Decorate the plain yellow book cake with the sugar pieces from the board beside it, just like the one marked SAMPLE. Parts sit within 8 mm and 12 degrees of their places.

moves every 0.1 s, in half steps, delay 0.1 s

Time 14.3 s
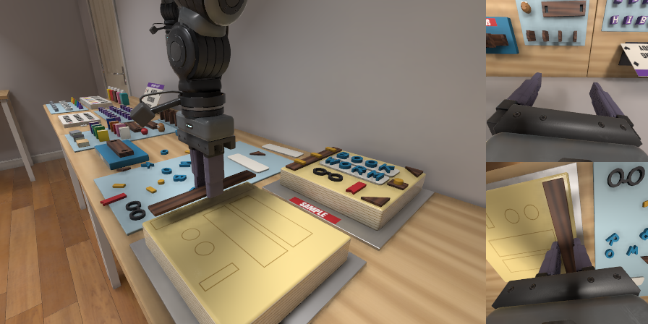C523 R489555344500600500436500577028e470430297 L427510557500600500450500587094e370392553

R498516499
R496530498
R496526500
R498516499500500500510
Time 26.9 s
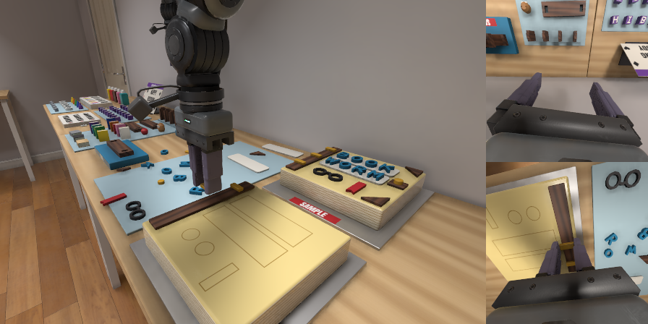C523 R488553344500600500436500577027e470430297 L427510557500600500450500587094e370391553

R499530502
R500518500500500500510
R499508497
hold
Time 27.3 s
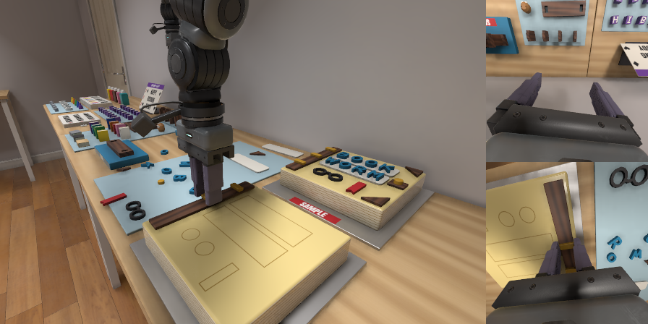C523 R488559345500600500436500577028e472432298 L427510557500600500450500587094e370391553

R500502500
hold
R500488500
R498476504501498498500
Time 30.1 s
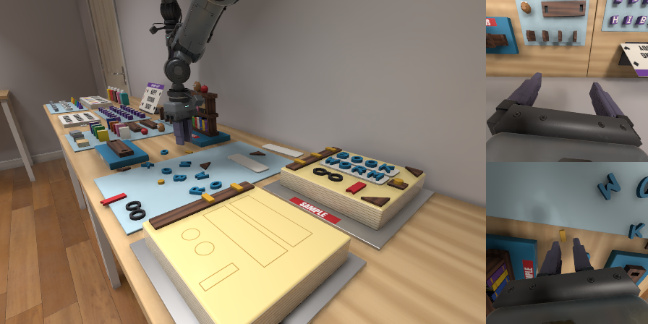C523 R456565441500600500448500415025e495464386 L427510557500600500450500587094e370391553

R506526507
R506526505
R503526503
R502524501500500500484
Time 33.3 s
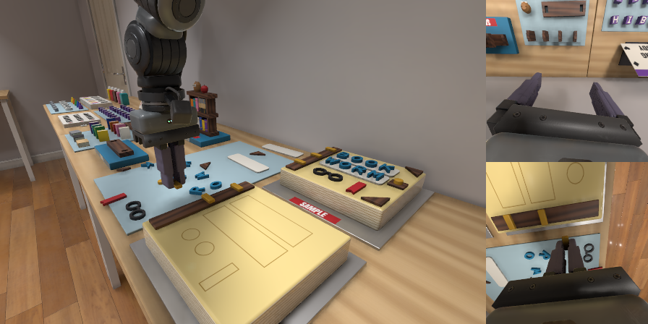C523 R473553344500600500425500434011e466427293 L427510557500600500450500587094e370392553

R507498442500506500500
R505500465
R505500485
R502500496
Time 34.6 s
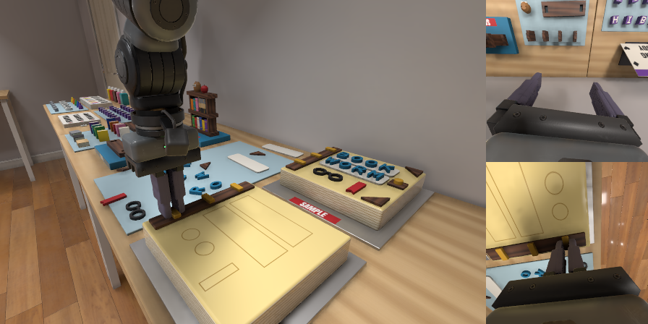C523 R475559335500600500423500436011e465427293 L427510557500600500450500587094e370391553

hold
hold
R500498500
R500488500
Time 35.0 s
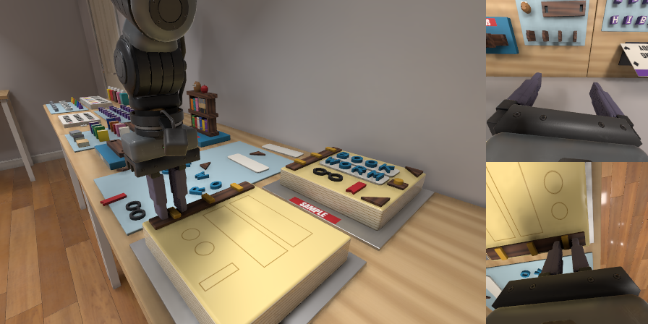C523 R474559335500600500423500436021e465427293 L427510557500600500450500587094e370391553

R499476502
R492472514498498499500
R478476534498496499518
R458486558498492499500
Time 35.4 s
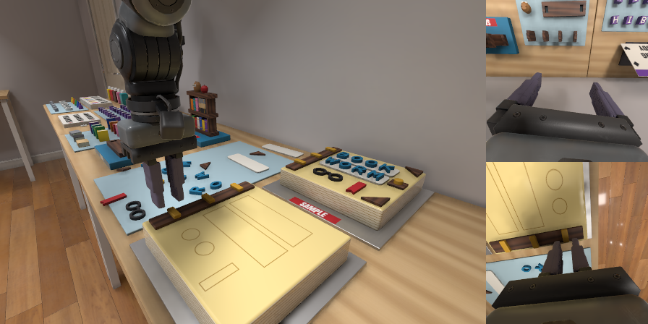C523 R472553339500600500424500435021e463425292 L427510557500600500450500587094e370391553

R441498576496488500500
R436506587496488500500
R436510587496488500500e582562566
R437514585496488500500e591572590
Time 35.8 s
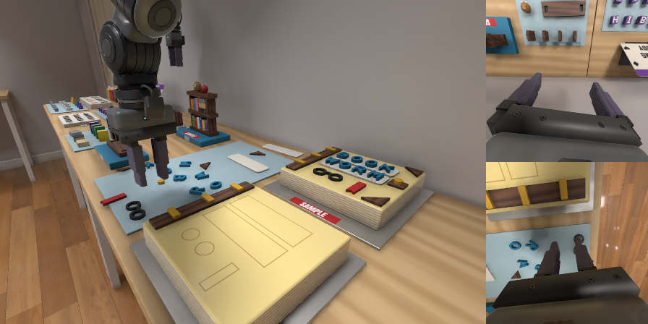C523 R460554354500600497429498429038e471432297 L427510557500600500450500587094e370391553

R440514587495488497500
R434516586494488499500
R436518587496488500500
R436518587496488500500
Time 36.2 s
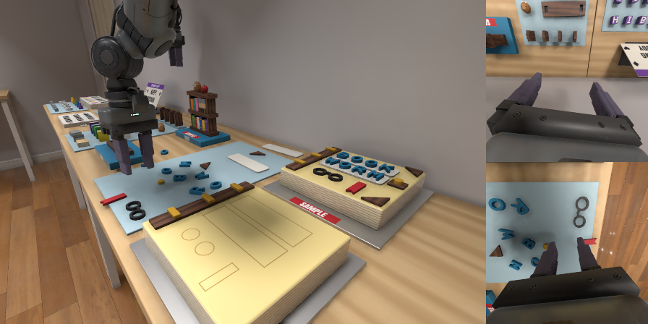C523 R446557373502600493437496423039e490450322 L427510557500600500450500587094e370391553

R434518586496490500500e510598679
R435518589496490498500e491584683
R437516585495488497500e479558690
R440512578494490499500e473522688
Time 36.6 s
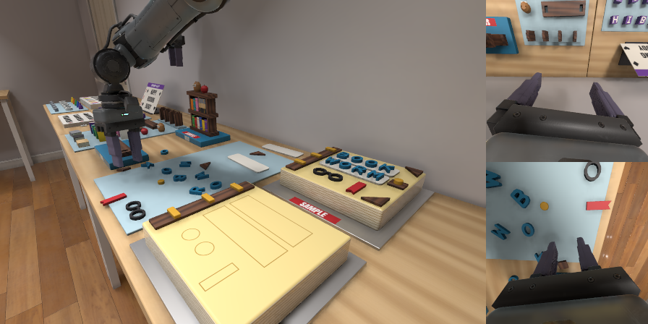C523 R431561392504599491443494418039e493471359 L427510557500600500450500587094e370391553

R450510570496492498500e472496667
R467508549498492499500e475484621
R478504529e483482576
R490500513
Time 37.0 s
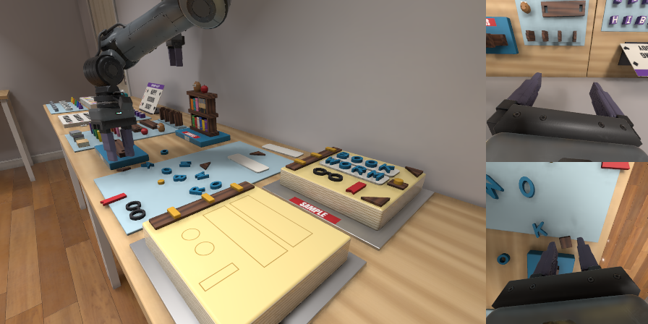C523 R422563405505599488449493414039e486473394 L427510557500600500450500587094e370392553

hold
hold
hold
R500512500495498491500e478502538
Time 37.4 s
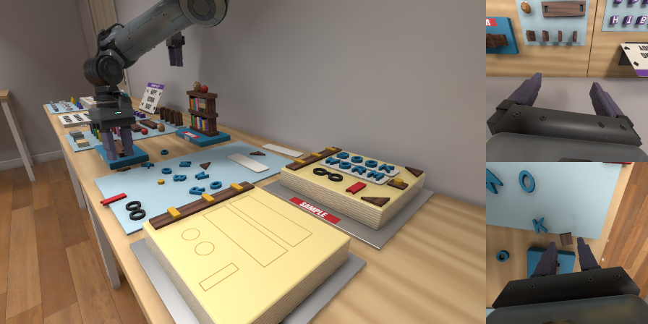C523 R421563406505599488449493414039e485472398 L427510557500600500450500587094e370391553

R501524498492498483500e459502569
R497528501495500482500e451500572
R501526498494500484500e452502562
R501524498496498489500e467506533
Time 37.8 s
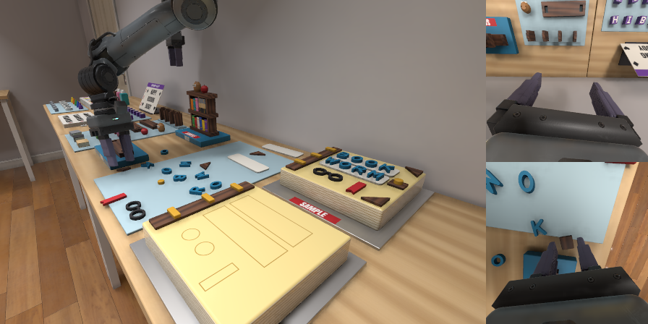C523 R421568406516597484449495414039e478472410 L427510557500600500450500587094e370391553

R502522501500500496484e486508507
R503514499500500500500
hold
R500500500500500500500
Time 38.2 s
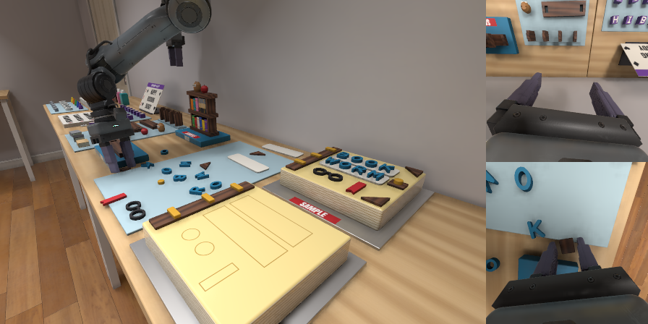C523 R421572406519597483449495414027e474473413 L427510557500600500450500587094e370391553

R500500500
hold
R500498500
R498488499500500500497
R501476498500500500497
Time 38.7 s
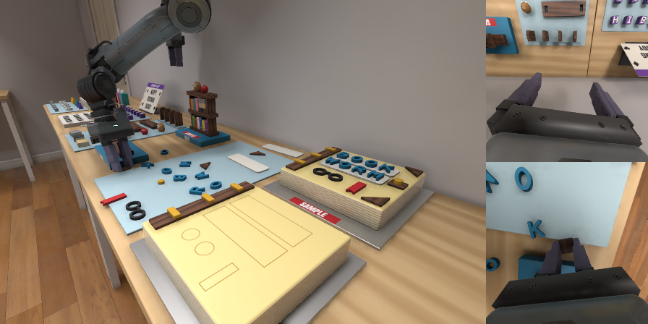C523 R421572406519597483449495414026e474473413 L427510557500600500450500587094e370391553

R514468489502502501497e517466516
R529466469501504503500e534454507
R554468445501504503500e562460460
R571470427503506503500e587464412
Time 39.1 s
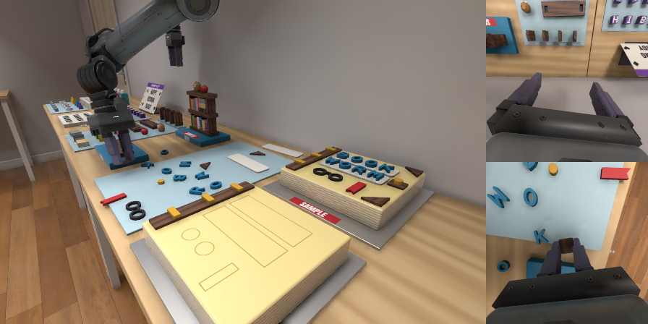C523 R426565401518597484448496415025e478467415 L427510557500600500450500587094e370392553

R580474418505508504500e594452387
R580478418505510504500e589436369
R572482425503508503500e572438353
R563488434503506503500e550448329
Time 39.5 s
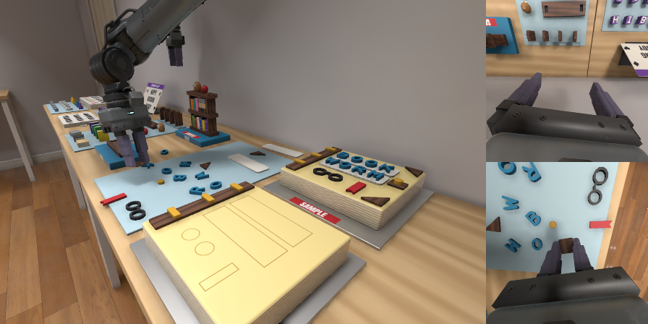C523 R445559382514598486442497419025e501453384 L427510557500600500450500587094e370391553

R556490440503506503500e528452306
R556490440503506503500e499450297
R558490441503506503500e471448304
R559490439505506504500e447444319
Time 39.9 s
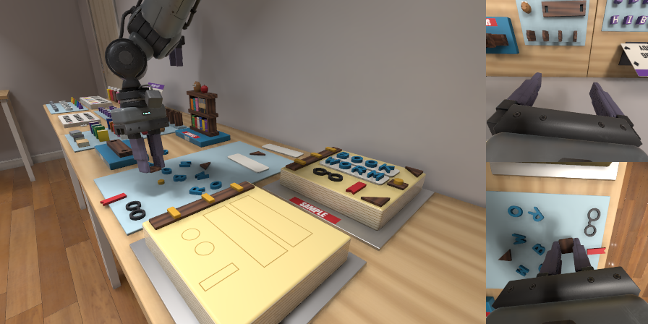C523 R458557369510599487438496422025e502442341 L427510557500600500450500587094e370392553

R563490434505506503500e424446331
R568492428505506503500e409450348
R573492423505506504500e389466363
R579490420505508504500e381480386
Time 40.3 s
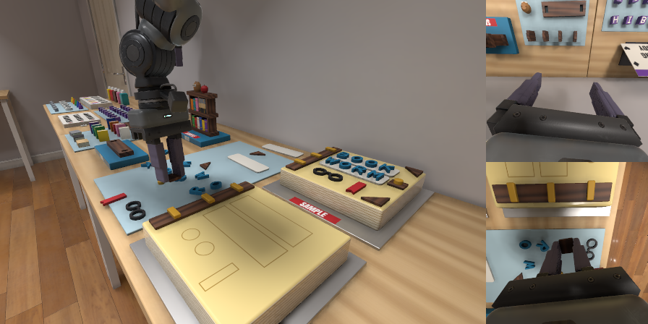C523 R473555354507599491434498425025e483432307 L427510557500600500450500587094e370392553

R582492412505508503500e400482417
R586492409505508503500e427480449
R584492413505508503500e455486468
R584494413505508503500
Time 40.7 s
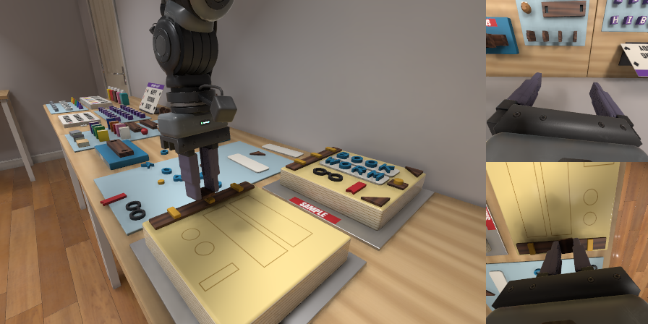C523 R489553337504600494430499429025e468428295 L427510557500600500450500587094e370391553

R582496412505510503500
R585498416505510503500
R579504420503508503500
R570508429504506502500
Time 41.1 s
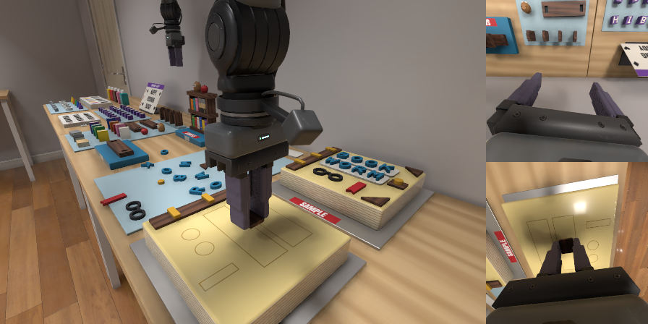C523 R508552318501600498425500434025e464427293 L427510557500600500450500587094e370391553

R553508447504506502500
R533508467
R516508485
hold
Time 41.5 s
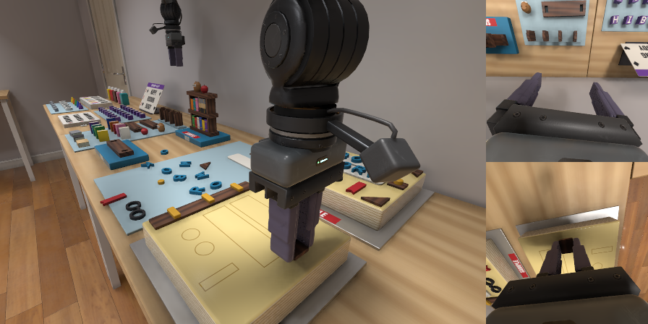C523 R518554308500600500423500436025e470428296 L427510557500600500450500587094e370391553

R501500498
hold
R500500500
R499512502
R497528501500498500500
R499530502
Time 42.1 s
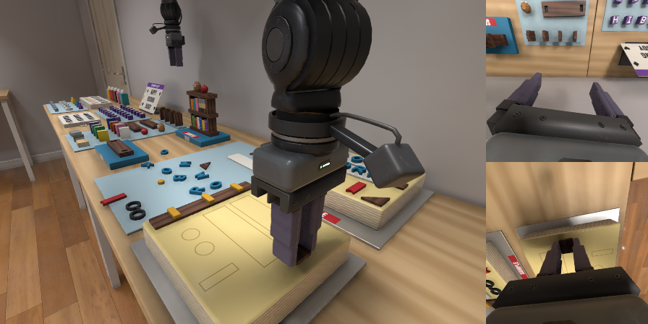C523 R518556308500600500423500436025e472429298 L427510557500600500450500587094e370391553

R499522502500498500510
R500510500
hold
hold
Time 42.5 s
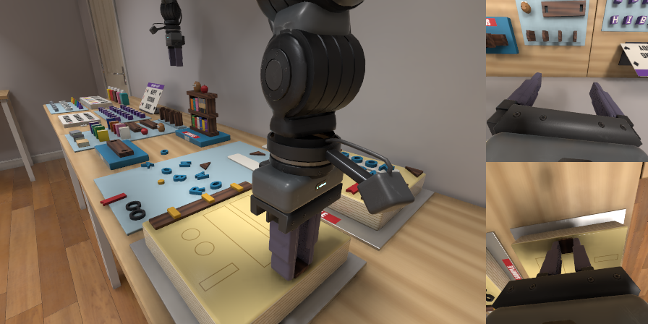C523 R518560308500600500424500435035e474430299 L427510557500600500450500587094e370391553

hold
R500492500
R500480500
R493468510
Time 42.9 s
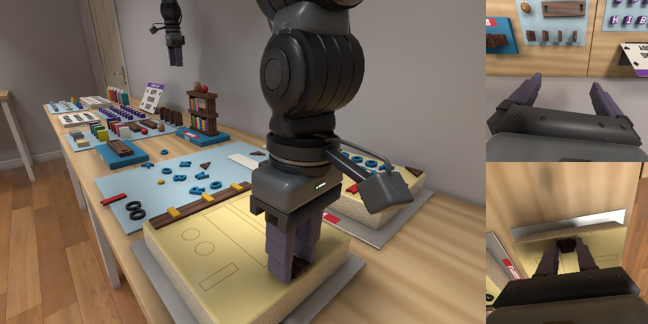C523 R518560308500600500424500435035e473430299 L427510557500600500450500587094e370391553

R481460522500500500493
R460464550
R436476576
R423490595
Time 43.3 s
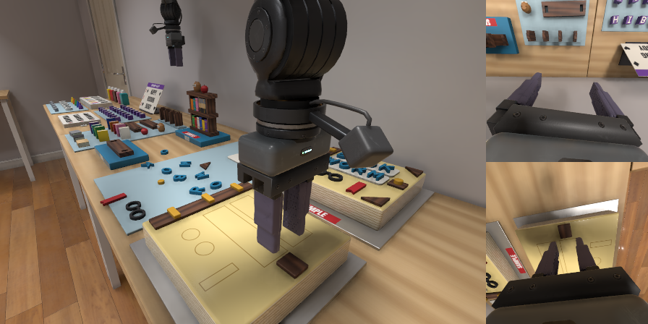C523 R511551316500600500424500435035e465426293 L427510557500600500450500587094e370391553

R420500598
R421506596
R420510598
R420514598
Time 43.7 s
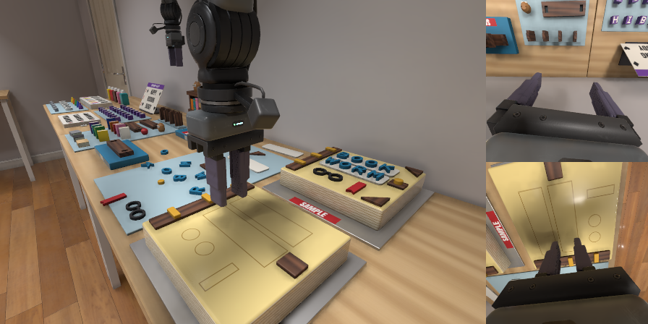C523 R494551337500600500424500435028e467427294 L427510557500600500450500587094e370391553

R421518596
R421518596
R422520594
R421522596e571552575
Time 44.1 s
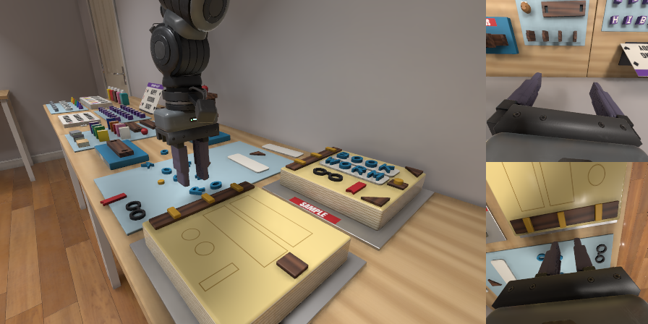C523 R478555356500600500424500435028e476433301 L427510557500600500450500587094e370391553

R423522597e572560592
R430522589e560564596
R434524577e544566595
R452522557e529552577
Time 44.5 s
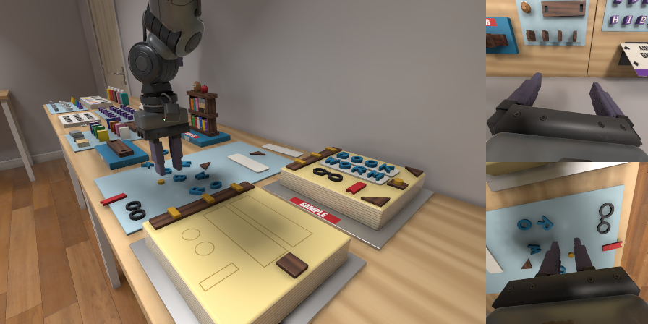C523 R461559376500600500424500435028e490446320 L427510557500600500450500587094e370391553

R470516537
R485508517
hold
hold
